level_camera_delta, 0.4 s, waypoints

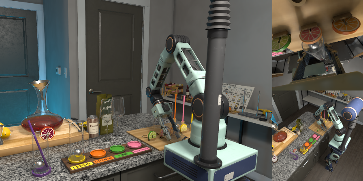R 207 429 1174, 37 75 -55, 83 1 56, 57. Base. Camera 1397, 0 16 99, 100 -2 0

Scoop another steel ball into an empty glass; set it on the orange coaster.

R502488497502500501490 B500500500
